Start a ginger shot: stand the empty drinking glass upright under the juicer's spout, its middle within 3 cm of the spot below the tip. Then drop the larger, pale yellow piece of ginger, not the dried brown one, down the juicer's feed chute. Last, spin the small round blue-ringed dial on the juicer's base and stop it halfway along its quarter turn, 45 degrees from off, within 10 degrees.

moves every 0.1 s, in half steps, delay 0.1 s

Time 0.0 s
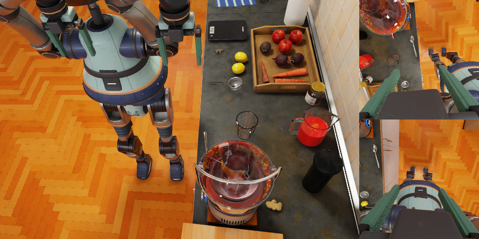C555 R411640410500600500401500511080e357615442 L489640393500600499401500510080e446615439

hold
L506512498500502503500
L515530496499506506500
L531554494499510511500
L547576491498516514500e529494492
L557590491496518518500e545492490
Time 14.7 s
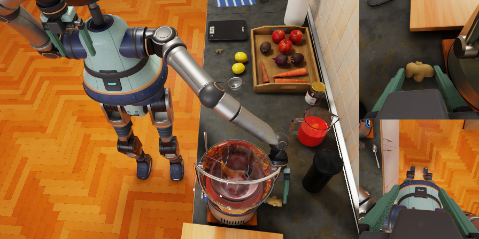C555 R411640410500600500401500511080e357615442 L561770335495578438400500508058e508688401

hold
hold
L499500498
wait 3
L501486514505500506500
L502468529509500511500e498484497
L506444546514500517500e500468500
L505424555519498521500
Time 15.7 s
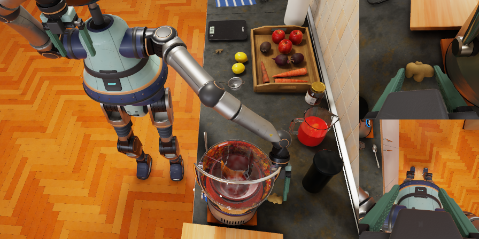C555 R411640410500600500401500511080e357615442 L561765340491581442400494508058e508684401

L507414561521496519500
L507408558518494516500
L505406552517492515500
L502404547516492510500
L501402540513490507500
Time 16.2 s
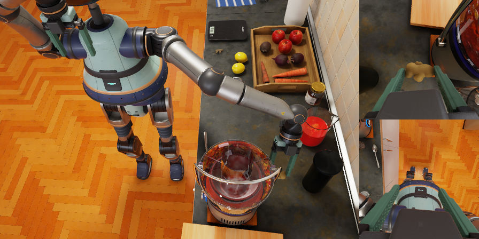C555 R411640410500600500401500511080e357615442 L563741355480587455403477499058e509668402

L498400532511488504500
L494398525511486501500
L491396517510486500500
L486396508506484498500
L482396499503482495500
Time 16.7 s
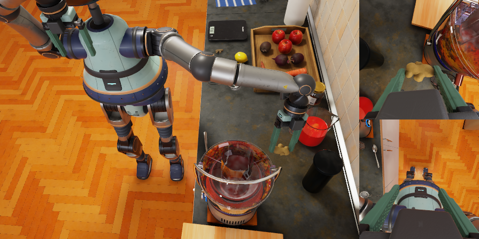C555 R411640410500600500401500511080e357615442 L562712363484591461404476484058e501652403

L474398490503480490500
L469402481501480489500
L462408471499478488500
L455416462497476487500
L447428455496474485500
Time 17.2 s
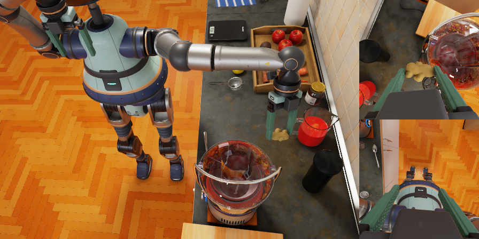C555 R411640410500600500401500511080e357615442 L552683357503591460408486463058e483642402

L436438448495474484500
L429454446491474482500
L424470446489472480500
L423488451488472482500
L425502457489474483500
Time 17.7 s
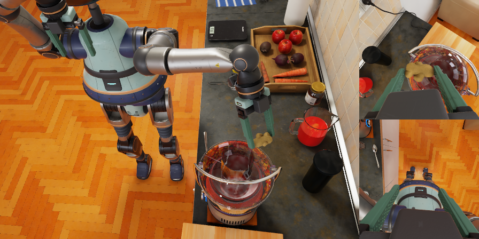C555 R411640410500600500401500511080e357615442 L532672343529585456420497440058e455646400

L439514472490478485500
L454520483491482489500
L475518491495488494500
L491516495498494497500
hold
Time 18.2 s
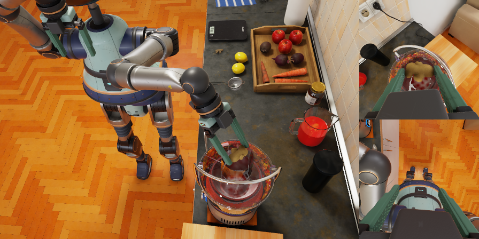C555 R411640410500600500401500511080e357615442 L522676338543579456429500429058e440655400

hold
hold
L505500503
L509500505
L508500504
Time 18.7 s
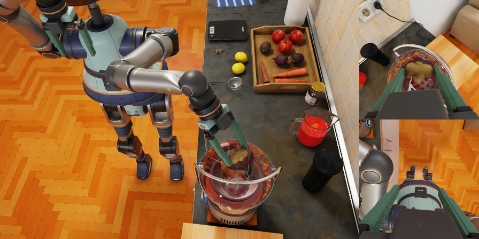C555 R411640410500600500401500511080e357615442 L523676339543579456429500429058e440655400

L503500500500500500520
L500500500
hold
hold
L498498501
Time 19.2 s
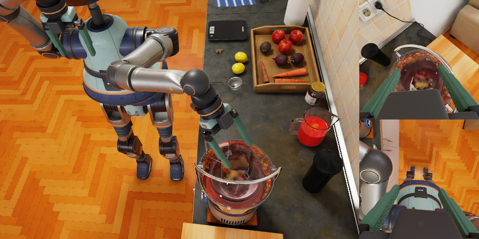C555 R411640410500600500401500511080e357615442 L523676339543579456429500429078e440655400

L488492507497504500500
L478484515496508501500e482510504
L468482518492512503500e489554486
L459486512490518503500e494574479
L452490507487520503500e496566485
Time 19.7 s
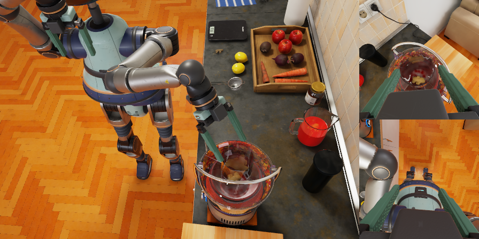C555 R411640410500600500401500511080e357615442 L517673342538576448423495436078e438664399

L438490508484524500500e494576489
L421494509483530495500e494592492
L407502505485534491500e494602499
L402510499486532486500e496608508
L400520493489530480500e498610517
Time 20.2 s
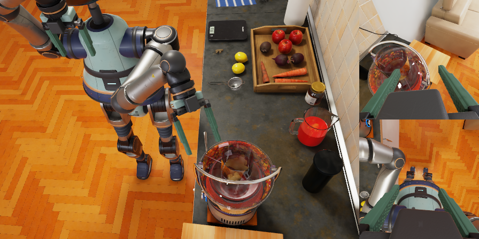C555 R411640410500600500401500511080e357615442 L494672344526565429408494460078e435689398

L402528486494528477500e503604523
L410536480499524473500e513600526
L419544472501522469500e521592527
L437552466505518468500e520576528
L451558460508516468500e511558530
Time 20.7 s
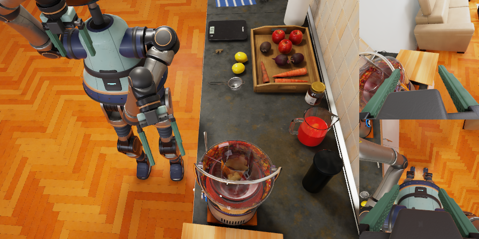C555 R411640410500600500401500511080e357615442 L471682338527557423404520482078e439715405

L468560459511514469500e510546525
L482564458514512466500e515540519
L497564461516510465500e523534513
L510562464517510466500e527528509
L518560471518510468500e531524506
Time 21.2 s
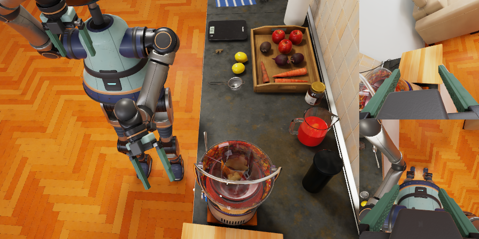C555 R411640410500600500401500511080e357615442 L467700326539557428416554498078e443725410

L521558475519508469500e531522504
L526556482519508469500e529518505
L529554485522508470500e529516505
L528552490522508470500e529516505
L529552495523508471500e528516506
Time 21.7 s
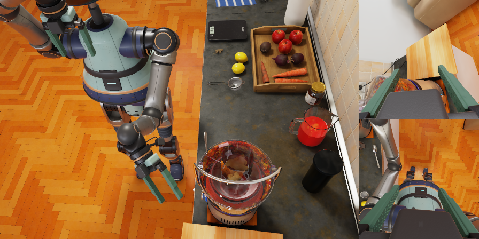C555 R411640410500600500401500511080e357615442 L474714321550558435433573514078e452730411

L528552500523508471500e526516507
L527550505523506471500e516516510
L525550509526506472500e509516511
L523548513526508472493e511514511
L521546517526506475500e517514512
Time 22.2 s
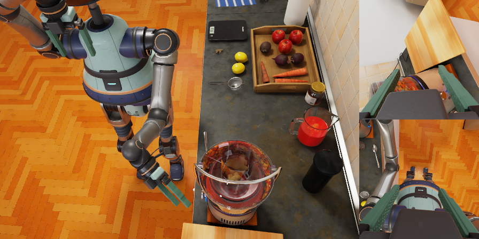C555 R411640410500600500401500511080e357615442 L481728323562557445457582537076e456734414

L519546521527506473500
L513544523527508473493
L510542525529508475500
L508538527527506476493
L508540529529506475500
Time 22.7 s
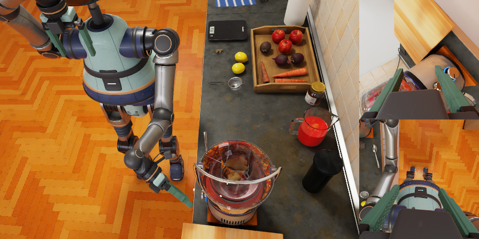C555 R411640410500600500401500511080e357615442 L485741330573552457482577562057e460738418

L504538530530506476495e513512513
L502536532530506476500
L502534532531506478500
L498534532531506478500
L495532532531506478500
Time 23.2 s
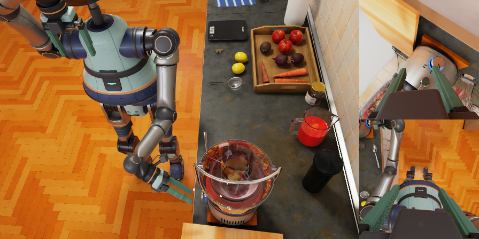C555 R411640410500600500401500511080e357615442 L485751338582546467501557582052e462742422

L493530533531506478500
L494526531531506481500
L494526531529506482500
L495518522522504485500
L497512515514502492500
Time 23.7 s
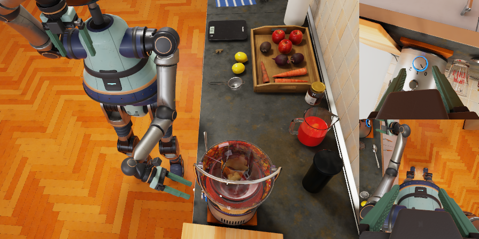C555 R411640410500600500401500511080e357615442 L483757346588539473513534593052e461744426

L499506508508502497500e507500499
hold
L500500500
hold
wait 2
L515502493e497500500
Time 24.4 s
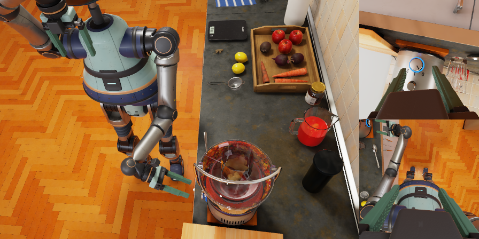C555 R411640410500600500401500511080e357615442 L483758346588539474514532594052e462744426

L530506486e498500501
L542512482e508500497
L545514482
L540512486
L533512490
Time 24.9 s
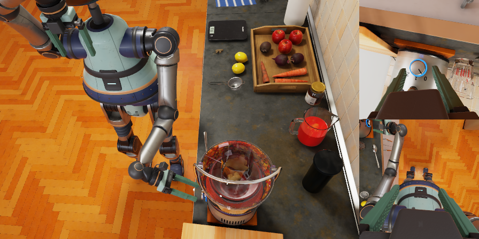C555 R411640410500600500401500511080e357615442 L492760342588539474514532594052e465744425

L522510493
L512506496
L504502499
hold
L500500500500500500468
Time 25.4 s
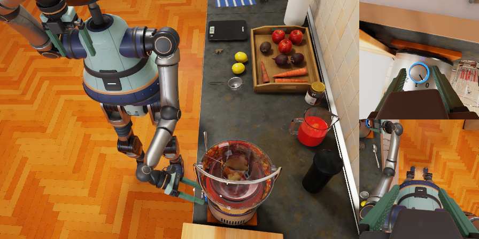C555 R411640410500600500401500511080e357615442 L496762341588539474514532594052e466744425

hold
hold
hold
hold
hold
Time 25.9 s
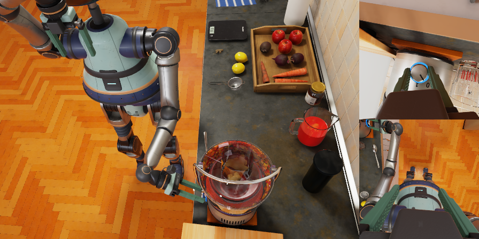C555 R411640410500600500401500511080e357615442 L496762341588539473514532594034e466744425

L500500503503500500490
L500500503507500499490
L501500504514498499490
L501500504525500496500
L501500504533500494500
L501500504536500494500
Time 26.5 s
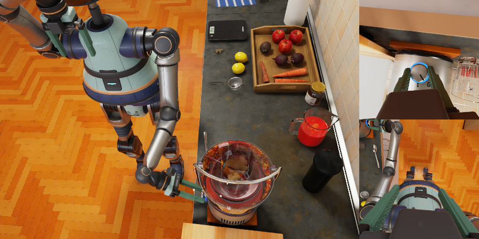C555 R411640410500600500401500511080e357615442 L497762341589540480515516598034e465741422

L501500504539498495500e495478468
L501500504539498495500
L501500504536498494500
L500500503536498494500
L500500503536498494500
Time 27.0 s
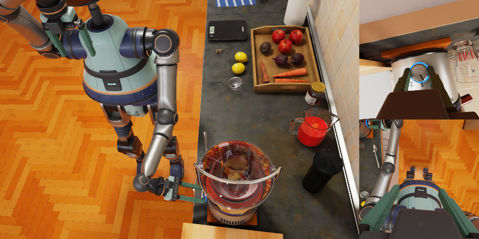C555 R411640410500600500401500511080e358615442 L497762341591540494515480597034e463735414

L498500504535498496500
L498500504530498496500
L498500504523498497500
L500500503515498496500
L500500503506498498500
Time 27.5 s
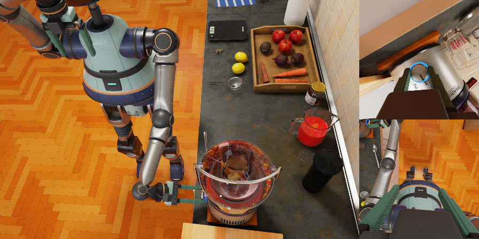C555 R411640410500600500401500511080e358615442 L497762341593537504514456589034e460729408

hold
L500500503500498500500
hold
L500500503500498500518
hold
hold
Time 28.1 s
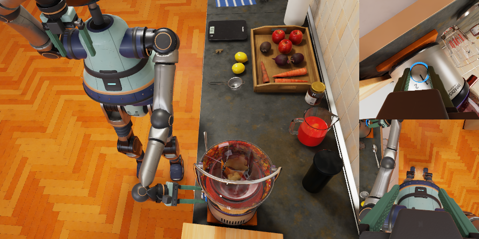C555 R411640410500600500401500511080e358615442 L497762342593536505513455588048e460728408

hold
L496498498
L479492499
L458484498
L431472496
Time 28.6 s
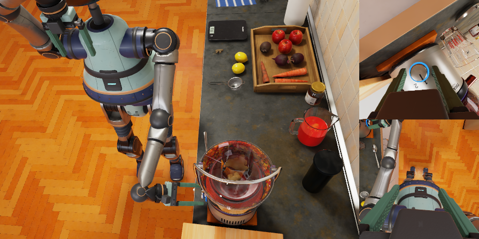C555 R411640410500600500401500511080e358615442 L494761342593536505513455589052e457727407

L417466495
L429472495
L455482498
L480492501
hold
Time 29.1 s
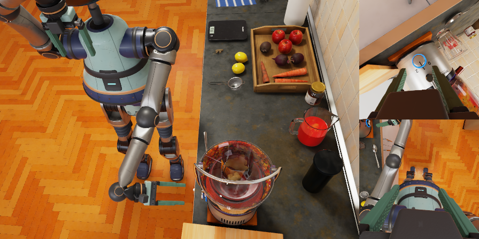C555 R411640410500600500401500511080e358615442 L477754341593536505513456589052e447718403

L500500500
hold
hold
hold
hold
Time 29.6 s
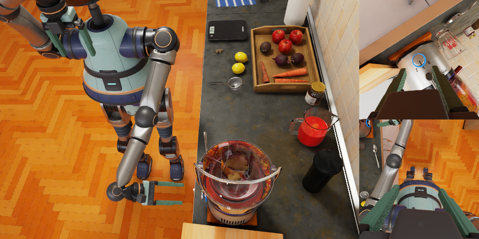C555 R411640410500600500401500511080e358615442 L477754341593536505513456589052e447718403

hold
hold
hold
hold
hold
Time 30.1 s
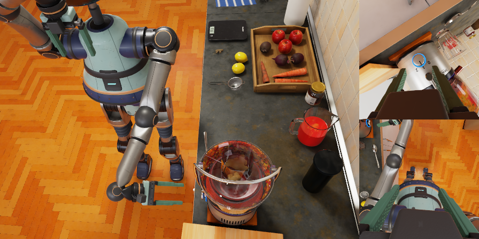C555 R411640410500600500401500511080e358615442 L477754341593536505513456589052e447718403

done
